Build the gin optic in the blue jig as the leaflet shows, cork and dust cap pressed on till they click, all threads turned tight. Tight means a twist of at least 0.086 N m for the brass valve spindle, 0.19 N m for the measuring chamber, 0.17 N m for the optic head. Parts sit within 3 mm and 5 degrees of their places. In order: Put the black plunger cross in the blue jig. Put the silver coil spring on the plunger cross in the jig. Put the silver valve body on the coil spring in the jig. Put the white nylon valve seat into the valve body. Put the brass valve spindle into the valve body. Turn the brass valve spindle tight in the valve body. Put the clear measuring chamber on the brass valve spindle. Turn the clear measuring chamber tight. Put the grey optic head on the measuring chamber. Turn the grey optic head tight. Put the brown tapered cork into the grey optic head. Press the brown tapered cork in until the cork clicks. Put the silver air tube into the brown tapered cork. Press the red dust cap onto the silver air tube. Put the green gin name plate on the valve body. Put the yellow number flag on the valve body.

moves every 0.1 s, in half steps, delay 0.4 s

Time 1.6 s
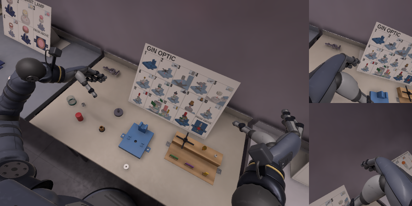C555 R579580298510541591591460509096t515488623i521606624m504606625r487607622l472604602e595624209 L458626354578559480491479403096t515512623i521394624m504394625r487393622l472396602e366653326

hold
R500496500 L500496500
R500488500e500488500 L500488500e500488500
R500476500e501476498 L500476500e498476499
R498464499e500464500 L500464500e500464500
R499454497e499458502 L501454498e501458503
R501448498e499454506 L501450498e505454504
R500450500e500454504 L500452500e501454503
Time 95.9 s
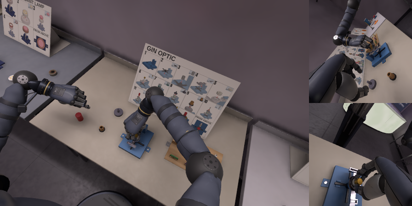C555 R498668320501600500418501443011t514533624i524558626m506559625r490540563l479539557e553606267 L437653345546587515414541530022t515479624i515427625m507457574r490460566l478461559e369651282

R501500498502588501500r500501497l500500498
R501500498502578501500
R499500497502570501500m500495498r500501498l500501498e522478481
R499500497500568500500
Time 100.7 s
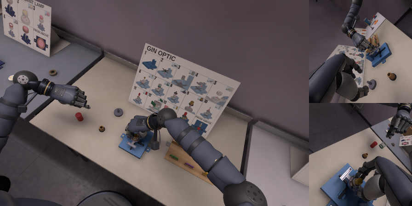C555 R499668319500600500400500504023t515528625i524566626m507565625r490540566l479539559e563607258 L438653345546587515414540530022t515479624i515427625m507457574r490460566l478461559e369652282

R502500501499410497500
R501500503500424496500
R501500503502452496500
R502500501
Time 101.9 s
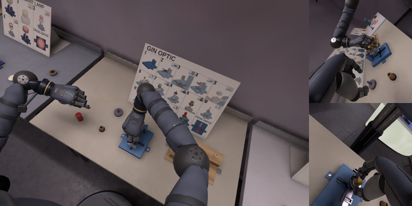C555 R498668320500600500461500408023t515528625i524566626m507565625r490540566l479539559e536604276 L437653345546587515414541530022t515479624i515427625m507457574r490460566l478461559e369651282

R500500500500502500500t500503499i500498499m500499499
Rt501508497i499498498m499498498
R502500501500506500500t501514496i499497498m499497498r500500497l500500498
R503500499500514500500t502514495i499494498m499494497
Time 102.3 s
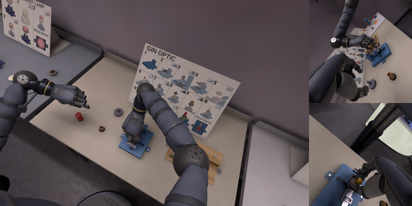C555 R498668320500600500461500408012t515533625i524560626m507560626r490540566l479539559e536604276 L437653345546587515414541530022t515479624i515427625m507457574r490460566l478461559e369651282

R501500498500536500500t502512496r500500497l501500497
R501500498500560500500r500500497l501501497
R503500499500582500500e575510459
R503500497502596501500m500495498r500500497l500500498
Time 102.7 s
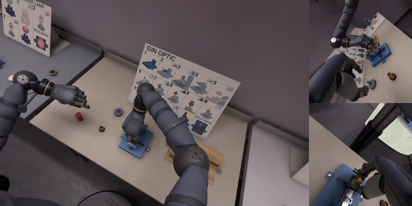C555 R498668320500600500457500410011t514534624i524560625m506560625r490540564l479539558e537604275 L437653345546587515414541530022t515479624i515427625m507457574r490460566l478461559e369651282

R502500496502602501500r500501497l500500498
R501500498502604501500e584506435
R501500498501602503500r500501497l500501498
R501500498501600503500
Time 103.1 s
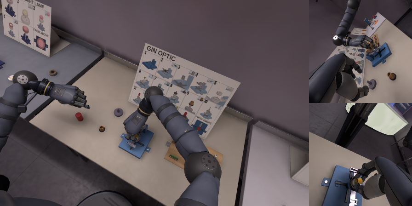C555 R498668320501600500420501440010t514535624i524559625m506559625r490540561l479540555e551606267 L437653345546587515414541530022t515479624i515427625m507457574r490460566l478461559e369652282

R499500497502592501500e550472457
R499500497500582500500r500501499l500501499e535472470
R499500497500576500500e522506470
R499500497500574500500
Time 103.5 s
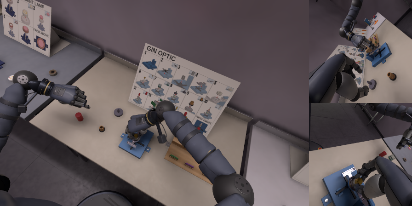C555 R499668320501600500401501511010t514535624i524559625m506559625r490541558l479540553e567607254 L437653345546587515414541530022t515479624i515427625m507457574r490460566l478461559e369651282

R499500497502572501500e503528484
R499500497501572498500
R498500499501582498500
R498500499501594498500
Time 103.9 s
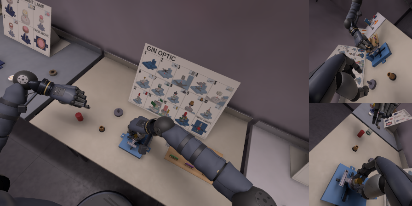C555 R498668319500600499425501566010t514535624i524559625m506559625r490542556l478541551e572606249 L437653345546587515414541530022t515479624i515427625m507457574r490460566l478461559e369651282

R497500501501602498500
R497500501501604498500e436548539
R497500501501604498500i498493498r499501499
R497500501501604498500
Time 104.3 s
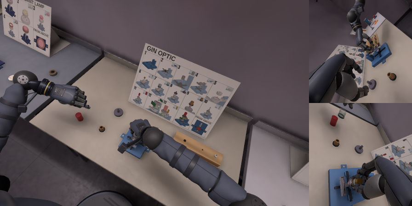C555 R498668319500600499473500596010t514535624i524559625m506559625r490542556l478541551e569615248 L438653345546587515414541530022t515479624i515427625m507457574r490460566l478461559e369651282

R498500499499596497500e415536543
R498500499499586497500
R498500499499564497500e442508531
R499500497498542499500e474470534
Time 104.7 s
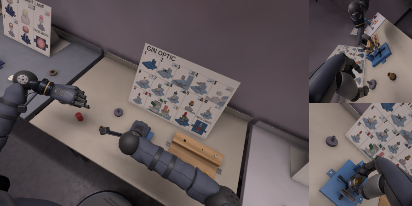C555 R498668319499600500547500588010t514534624i524559625m506559625r490543556l478541551e554625256 L437653345546587515414540530022t515479624i515427625m507457574r490460566l478461559e369651282

R501500498498522499500e494462528
hold
R501498498498502499500
Rm500496499l500501500
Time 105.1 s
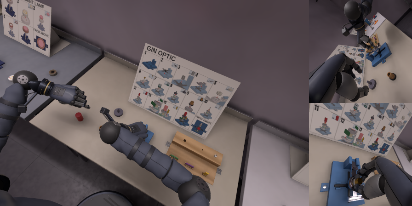C555 R498668320500600501586500551010t514534624i524559626m506559625r490543556l478541551e543626263 L437653345546587515414541530022t515479624i515427625m507457574r490460566l478461559e369651282

hold
R500500500t502510498i499494498m500497499
Rt501504499i500498499m500499499l500499500
R500500500500498500500t500499500i500501500m500501500e505488504
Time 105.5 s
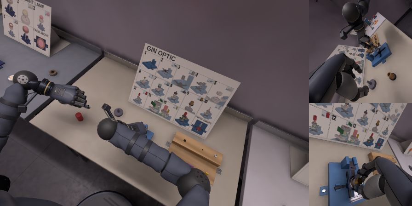C555 R498668319500600500589500545010t514534624i524559626m506559625r490543556l478541551e543624265 L437653345546587515414541530022t515479624i515427625m507457574r490460566l478461559e369652282

Rt500498500i500502500m500502500e508480506
R500500500500494500500t500497500i499503500m500503500
R500500500500476500500t500496500i500504500m500505500e523482497
R501500498500456500500i500505500m500505500r500499502l501500501
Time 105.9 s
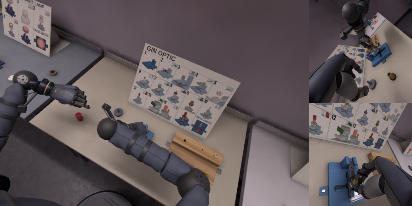C555 R498668319500600500589500545011t514534624i524560626m506560625r489543556l477541551e543623265 L437653345546587515414541530022t515479624i515427625m507457574r490460566l478461559e369652282

R503500499500430500500i500503500m500504501r500498506l501498505
R503500499499410502500t501499500r500499504l501499504
R503498497499402502500r501497504
R501498498500400500500r501498504l501499503
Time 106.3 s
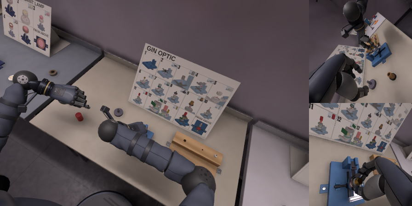C555 R498668319501600500580499560020t514529624i524564626m506564625r489543556l477541551e548619265 L437653345546587515414541530022t515479624i515427625m507457574r490460566l478461559e369652282

R501498498500398500500
R500500500499398502500r500500502l501499503e557450460
R502500501499404502500r500500502
R502498501501412503500r500501501
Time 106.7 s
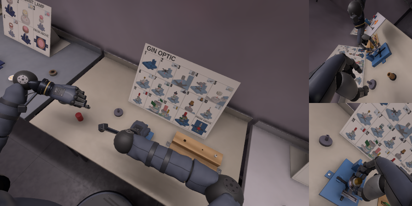C555 R498668319501600500523500597022t515529624i524566626m506566625r490539562l478540556e563612256 L438653345546587515414541530022t515479624i515427625m507457574r490460566l478461559e369652282

R502498501501420503500r500501501l500500501
R503498503499430502500r499501501
R503498503499438502500
R500498504499438502500
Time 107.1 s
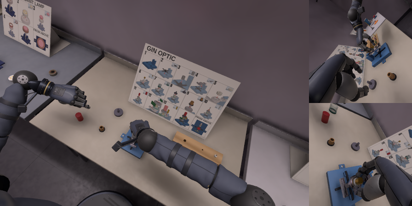C555 R498669319501600499454501589022t515529624i524566626m506566625r491539565l479539559e572601251 L437653345546587515414541530022t515479624i515427625m507457574r490460566l478461559e369651282

R501498503499434502500e489534506
R500498500501432503500e479564508
R500500500502426501500
R500502500500412500500
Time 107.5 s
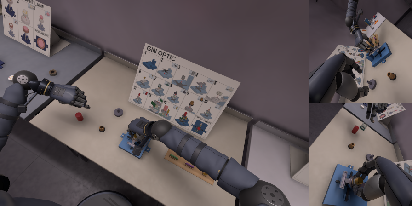C555 R499668319501600500418501557022t515529624i524566626m506566625r490540566l479539559e571595253 L437653345546587515414541530022t515479624i515427625m507457574r490460566l478461559e369651282

R499500502500402500500
R497500501500398500500
R497500501501398498500
R497500501499398497500e409482562
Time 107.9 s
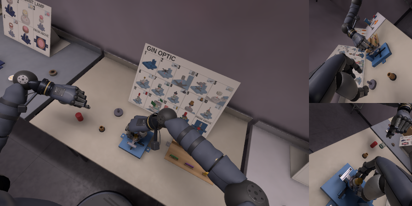C555 R499668319500600500400500504022t515529624i524566626m506566625r490540566l479539559e565606257 L438653345546587515414540530022t515479624i515427625m507457574r490460566l478461559e369651282

R499500502499404497500
R501498503499416497500
R502500501501438498500
R503500499501468498500
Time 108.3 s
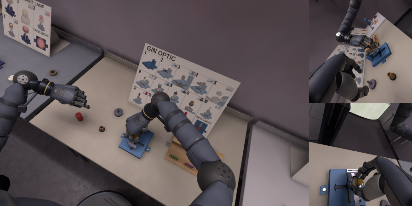C555 R498668320499600500424500435022t515529624i524566626m506566625r490540566l479539559e548606270 L437653345546587515414540530022t515479624i515427625m507457574r490460566l478461559e369651282

hold
hold
R502500501501500498500
Rt500505500i500494500m501495500
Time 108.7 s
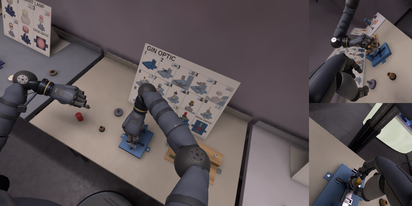C555 R498668320499600500460499408022t515529624i524566626m506566625r490540566l479539559e536604276 L437653345546587515414541530022t515479624i515427625m507457574r490460566l478461559e369651282

hold
Rt500505500i500494500m500494500
Ri500494500m500494500
R500500500500502500500t500499500i500494500m500494500
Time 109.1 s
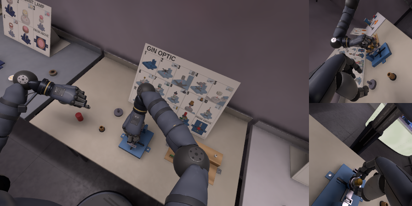C555 R498668320500600500461500408021t515529625i524565626m506565626r490540566l479539559e536604276 L437653345546587515414541530022t515479624i515427625m507457574r490460566l478461559e369651282

Rt500505499i500497499m500498499
R500502500500504500500t502516495i499494497m499495497r500500498l500501498
R502502501500510500500t503527490i498491495m499491494r500500497l501500497
R502500501500524500500t503528488i497488495m499488494l501500497
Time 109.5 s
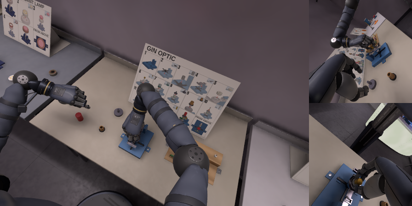C555 R498668320500600500460500408012t515531625i524558626m507559626r490540566l479539559e536604276 L437653345546587515414541530022t515479624i515427625m507457574r490460566l478461559e369651282

R501500498500548500500t503527489i497487495m499487494r500500497l501501497e543502482
R501500498500572500500r500500497l501501497
R503502497500590500500
R503502499502602501500r500501497l500500498e592510441
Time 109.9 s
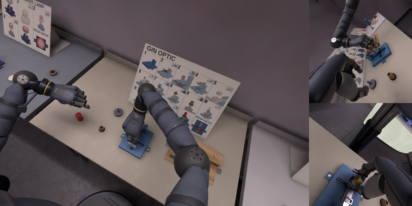C555 R498668320500600500452500412009t515535624i524558625m506559625r490540563l479539557e538605275 L437653345546587515414541530022t515479624i515427625m507457574r490460566l478461559e369651282

R503502499502608501500
R503502499500608500500t505526489r500501497l500500498
R503502499500602500500e571484440
R503502499501594498500i497490496m500485493r500501498l500501498e556458457
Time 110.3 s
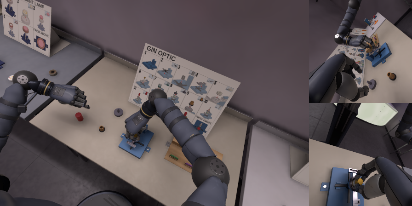C555 R498668320500600500410500457008t514535624i524556625m505559625r490540560l479540554e554606266 L437653345546587515414541530022t515479624i515427625m507457574r490460566l478461559e369651282

R504502502501582498500
R502502501502568501500
R502502501502562501500t506526489i498489496m501486494r500501499l500501500e513452495
R503502499501560498500
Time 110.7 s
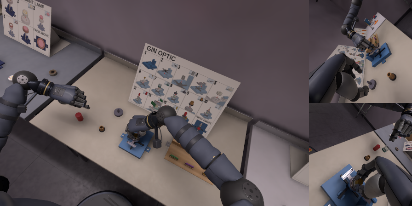C555 R498668319501600500404501529007t513535624i524556625m505560625r490541557l479540552e569603254 L437653345546587515414541530022t515479624i515427625m507457574r490460566l478461559e369652282

R503502499501560498500
R503504499500562500500
R503504499500566500500
R503504499498580499500t508526489
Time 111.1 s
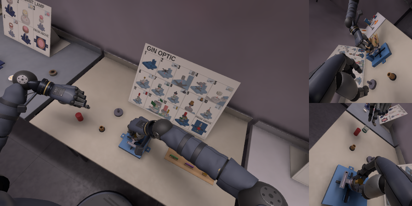C555 R498668319500600500428500570008t513535624i524556625m506560625r490542556l478542551e572594253 L437653345546587515414541530022t515479624i515427625m507457574r490460566l478461559e369651282

R503504499498596499500e467556520
R503504499500598500500
R503504499498590499500t511526489
R503504499498580499500e445530539
